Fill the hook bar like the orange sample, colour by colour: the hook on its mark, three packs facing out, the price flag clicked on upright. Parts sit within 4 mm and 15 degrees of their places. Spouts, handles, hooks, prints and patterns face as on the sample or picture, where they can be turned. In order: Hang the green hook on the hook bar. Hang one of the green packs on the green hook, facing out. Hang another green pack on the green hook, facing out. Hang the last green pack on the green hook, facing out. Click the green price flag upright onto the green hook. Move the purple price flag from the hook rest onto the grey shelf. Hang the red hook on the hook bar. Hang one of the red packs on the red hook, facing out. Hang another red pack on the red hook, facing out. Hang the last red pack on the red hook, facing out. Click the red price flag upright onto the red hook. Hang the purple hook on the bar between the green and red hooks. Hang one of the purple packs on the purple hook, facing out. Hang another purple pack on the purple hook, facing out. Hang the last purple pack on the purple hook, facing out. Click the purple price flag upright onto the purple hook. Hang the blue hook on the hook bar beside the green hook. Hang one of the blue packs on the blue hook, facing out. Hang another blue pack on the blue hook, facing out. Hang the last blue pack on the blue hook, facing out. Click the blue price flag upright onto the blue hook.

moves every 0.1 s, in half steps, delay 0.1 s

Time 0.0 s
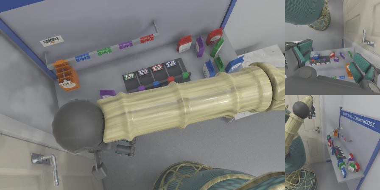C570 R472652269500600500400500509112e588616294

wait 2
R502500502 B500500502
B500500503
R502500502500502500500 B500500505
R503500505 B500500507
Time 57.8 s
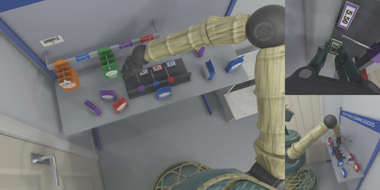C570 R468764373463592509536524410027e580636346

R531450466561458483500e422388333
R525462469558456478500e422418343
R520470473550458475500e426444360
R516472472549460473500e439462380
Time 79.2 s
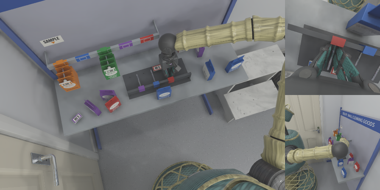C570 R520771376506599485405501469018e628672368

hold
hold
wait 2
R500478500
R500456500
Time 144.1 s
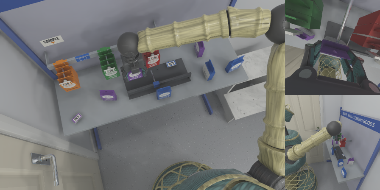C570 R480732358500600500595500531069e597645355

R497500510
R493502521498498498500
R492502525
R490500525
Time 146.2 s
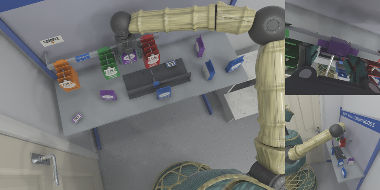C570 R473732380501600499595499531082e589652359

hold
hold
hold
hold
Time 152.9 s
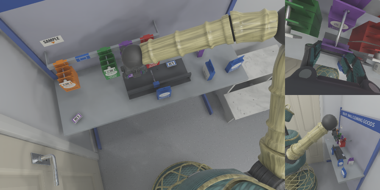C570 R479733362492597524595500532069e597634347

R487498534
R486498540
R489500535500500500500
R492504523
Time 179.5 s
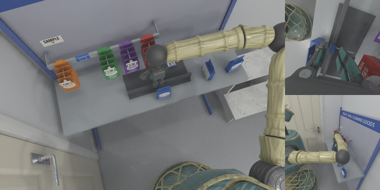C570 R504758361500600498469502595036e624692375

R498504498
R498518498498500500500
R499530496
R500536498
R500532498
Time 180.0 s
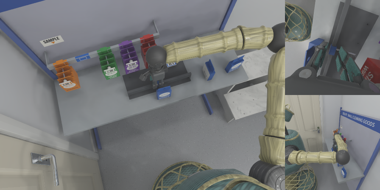C570 R504761360501600497469503595036e623693375

R500520498
R500508498
hold
hold
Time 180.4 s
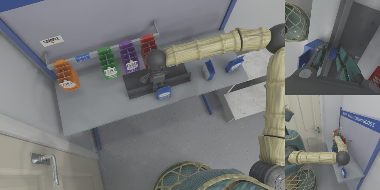C570 R504766360501600497469503595036e623695376

R498500500500500498479
hold
hold
hold
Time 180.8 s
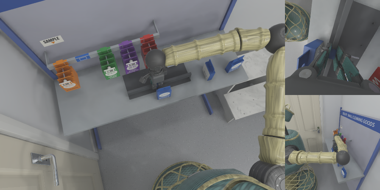C570 R504766360501600497469503595019e622695376

hold
hold
R500478500e506496499
R500456500e507488497
R500450498500502500500
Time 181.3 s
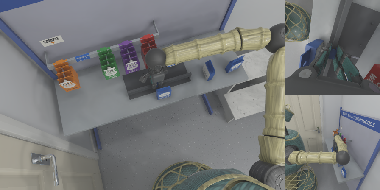C570 R504763360501600497469503595019e623695376

R495456495500506500500
R482468487500522500500
R467478475500542498500
R450480466500560498500
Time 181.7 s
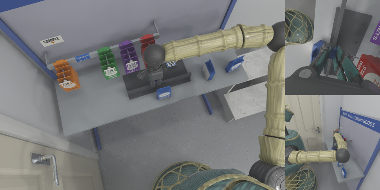C570 R502755358501600497481503598019e622690375

R439478459500574498500e436468496
R434472456502580500500e430466494
R434470456502582500500
R434466458502584500500
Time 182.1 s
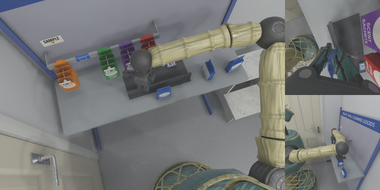C570 R488750350501600498536502593019e608683374

R431462459502584500500
R431458463500584500500
R432456468500584500500e431452472
R433450476500584500500e434452468
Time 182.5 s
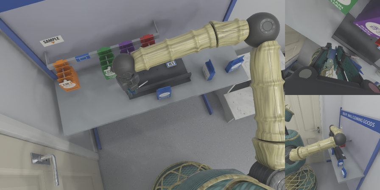C570 R473741341500600498585501553019e592671369

R432448482502582500500e437448464
R431444490502582500500
R431444500500584500500
R431444516500582500500
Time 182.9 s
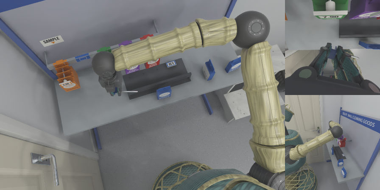C570 R458729338500600499600499492019e578660361

R431444528502580500500
R433448545502578500500
R433452557502576502500e445484465
R434460573502572502500
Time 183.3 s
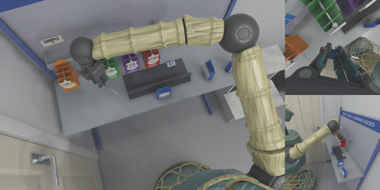C570 R443718346501600499577499437019e565650352

R435466585502566500500
R436474590502554500500
R439482586502542500500
R451488568502528500500
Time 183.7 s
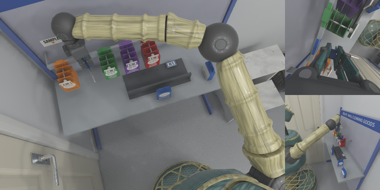C570 R429711364500600499541499409019e550652345

R467492546502514500500
R482496524
hold
hold
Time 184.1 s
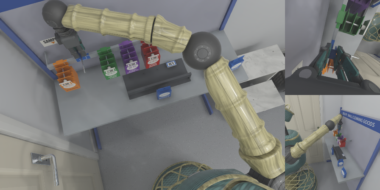C570 R422709373500600499531499405019e539657341

hold
hold
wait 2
R500502502
R500506502
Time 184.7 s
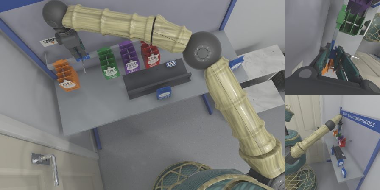C570 R422709373500600500532500405019e539657342

R500510500
R500510500
R499506504
R499504504
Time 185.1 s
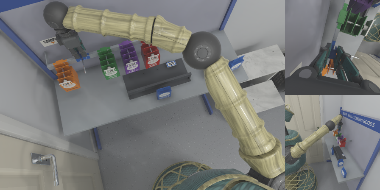C570 R422711373500600500532500405019e539658342

R500508502
R500510500502500500500
R500510500
R500510498
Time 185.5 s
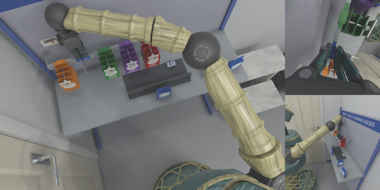C570 R422713374500600500532500405019e539659342

R500512498
R500512500
R500512498
R500510498
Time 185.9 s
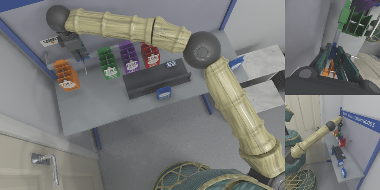C570 R422715374500600501532501405019e539659343

R500510498
R500510498
R500512498
R500512498
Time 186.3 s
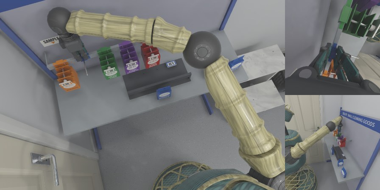C570 R422718374500600501532501405019e539660344

R500510498
R500506498
hold
R500506498498500500500
hold
R500506498498500500517
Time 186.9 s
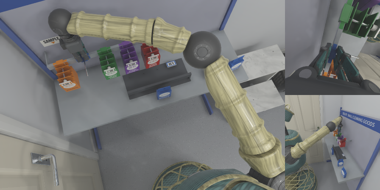C570 R422719374500600501532501405019e539660344

R500504498
R500498500500500500500
hold
hold
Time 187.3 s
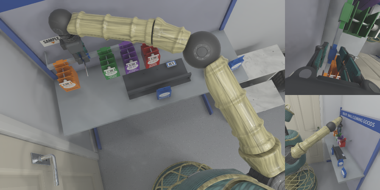C570 R422720374500600500532500405036e540661344

hold
hold
R500480500
R502462498
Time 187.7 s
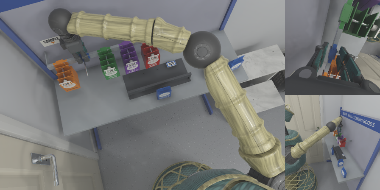C570 R422719374500600500532500405036e540661344

R513462494500494500500
R528474490500488500500
R555478482500476500500
R581478470500464500500
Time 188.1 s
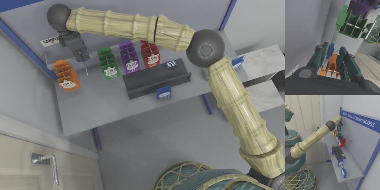C570 R425712373500600500536500407036e543657344

R601482460500454500500
R606490455500450500540
R606500453498446498540e614488537
R606508451498444498540
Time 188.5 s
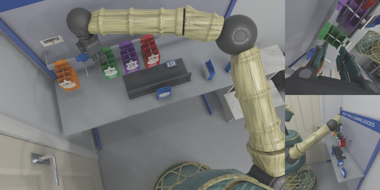C570 R445709365499600501564502423036e566648351

R604520455498442498540
R602530457498440498500
R599542460498440498500
R596554466498442498500
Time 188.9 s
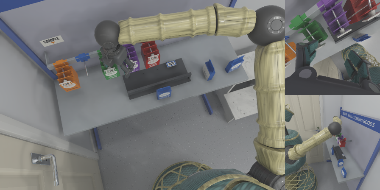C570 R468713354499600501590501457089e589649357

R595562472498446498500e586546533
R594566478498448498500
R595572484498452498500
R595574486498460498500
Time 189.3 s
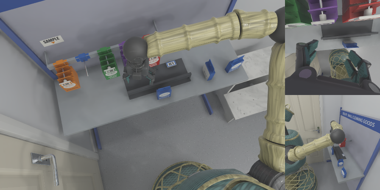C570 R489726348499600501600501498089e609658364

R591570487498468498500
R583564488498474500500e575546509
R564550491500482500500e560538505
R543532494500492498500e538524502
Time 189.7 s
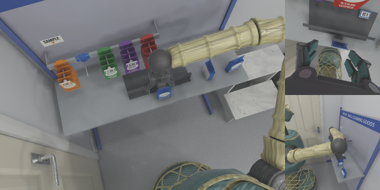C570 R509741345499600500597501524089e627668367

R521516495
hold
hold
hold
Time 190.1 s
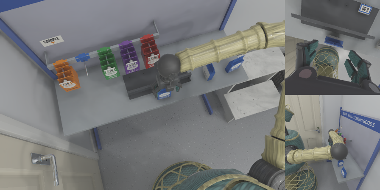C570 R515746344500600500596500527089e632671367

R500500500500498500500
hold
R500500500500500500500
hold
R498502500
R500518498
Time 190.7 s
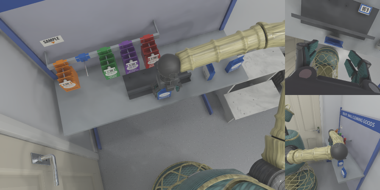C570 R515746345500600500596500528089e633671367

R500538498500498500500
R500548500
R500550500
R500550498
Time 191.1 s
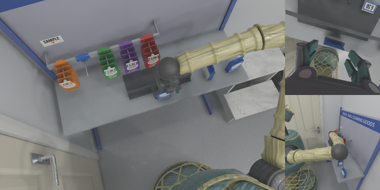C570 R515753344500600500596500529090e632674368

R500546498
R500528500
R500512500
hold
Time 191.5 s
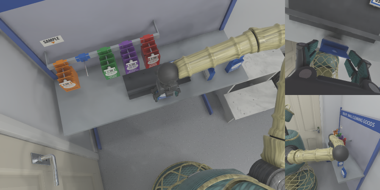C570 R515762344500600500596500529090e630677370

hold
R500500500500500500477
Re502506502
hold
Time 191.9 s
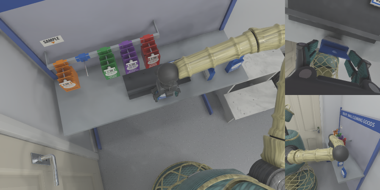C570 R515762344500600500596500529085e630677370

hold
hold
hold
R498484498
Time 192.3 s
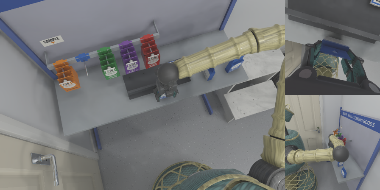C570 R515762344500600500596500529069e630678370

R494468497
R477456494
R455452491
R429444489e433472500
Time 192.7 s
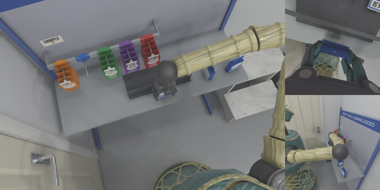C570 R512755344500600500596500529069e629675369

R409440484500498500500e413470499
R397448485e400470495
R393456486500498500500e394476492
R389466487e392482490
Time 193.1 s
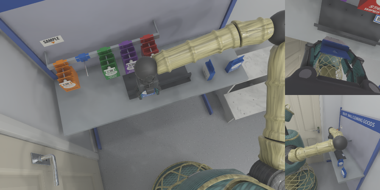C570 R492743341500600500595500530069e611668369

R386474489e391488486
R384476493e392492482
R385478495e396498480
R385478499
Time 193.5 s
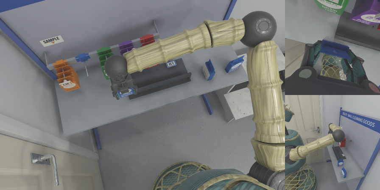C570 R467737339501600499595499530069e586665366

R386480505502498502500
R389482510
R399484513
R423488515
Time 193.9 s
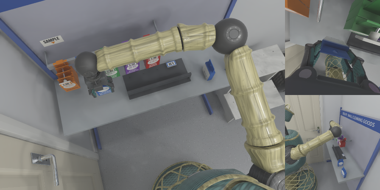C570 R442733340501600499595499531069e563665360

R452492513
R476496509
R493498505
hold
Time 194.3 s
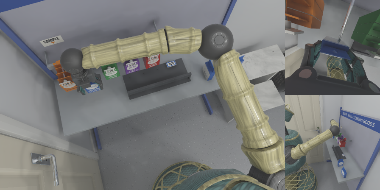C570 R432732342500600500595500531069e552667355

hold
hold
R499502510
R495504521498500498500
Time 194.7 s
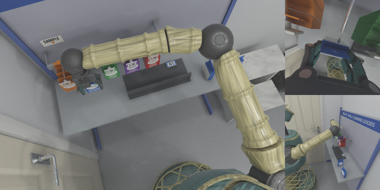C570 R432732342500600500595500531069e552667356

R492504525
R491500523
R492498523
R492498525
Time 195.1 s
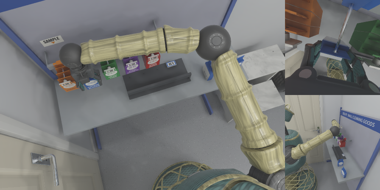C570 R431732348501600499595499531069e551669356

R488500537
R485498546
R482496552
R484498550
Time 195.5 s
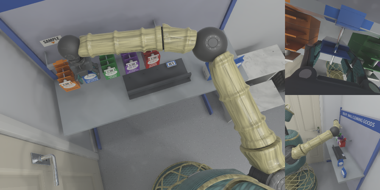C570 R428732357501600499595499531069e549671355

R488502539
R492504525
R496502512
hold
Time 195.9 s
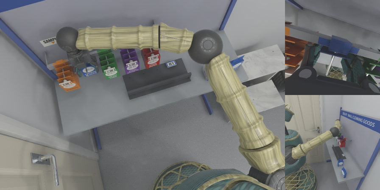C570 R426732364501600499595499531069e545673355

hold
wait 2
R500500500500500500513
hold
hold
